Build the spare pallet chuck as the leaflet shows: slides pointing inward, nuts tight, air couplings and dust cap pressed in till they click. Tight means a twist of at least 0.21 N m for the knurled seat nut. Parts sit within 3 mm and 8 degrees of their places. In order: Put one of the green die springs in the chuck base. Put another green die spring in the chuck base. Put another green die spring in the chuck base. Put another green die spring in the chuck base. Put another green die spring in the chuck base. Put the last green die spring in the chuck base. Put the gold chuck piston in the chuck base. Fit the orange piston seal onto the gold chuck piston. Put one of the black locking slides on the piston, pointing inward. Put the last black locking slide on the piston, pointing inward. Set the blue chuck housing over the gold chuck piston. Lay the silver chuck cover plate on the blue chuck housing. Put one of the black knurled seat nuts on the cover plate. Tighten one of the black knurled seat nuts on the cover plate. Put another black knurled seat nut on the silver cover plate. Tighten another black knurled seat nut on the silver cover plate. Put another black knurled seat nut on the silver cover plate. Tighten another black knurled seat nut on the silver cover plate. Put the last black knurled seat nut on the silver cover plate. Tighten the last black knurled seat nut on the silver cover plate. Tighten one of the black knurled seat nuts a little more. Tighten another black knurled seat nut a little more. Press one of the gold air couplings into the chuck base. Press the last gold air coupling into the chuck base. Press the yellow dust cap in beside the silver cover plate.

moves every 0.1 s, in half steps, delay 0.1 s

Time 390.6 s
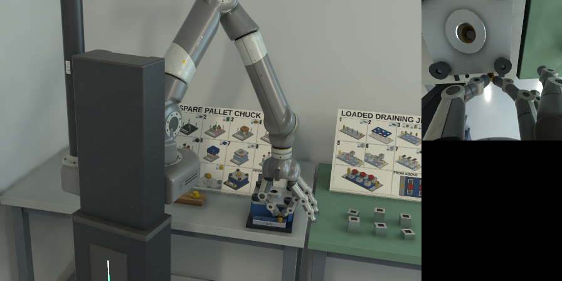C520 R560688624506600498595494470004t500484675i530601673m500511677r470601674e507536645

Rt500498500m500502500
Rt500497500i500502499m500503500
Rt500495500m500504500r500501500
Rt500495500i500510494m500506500r500509495
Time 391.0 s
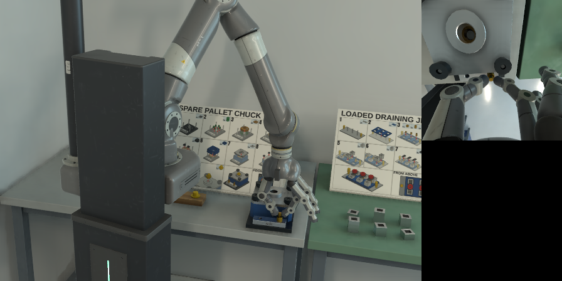C520 R560688625506600498595494470009t500481675i530604671m500514677r470605671e507536645

Rt500497500i500514491r500514491
Ri500515489m500504500r500514490
Ri500512491r500511491
R500498500i500507494r500507494
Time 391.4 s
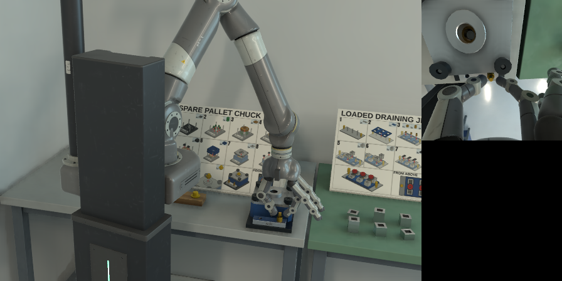C520 R560688625506600498595494470018t500478675i530618662m500519677r470618662e507536645

R500488500i500505496m500501501r500505496
R496474501
R480454505500498500500
R458438511500496500500
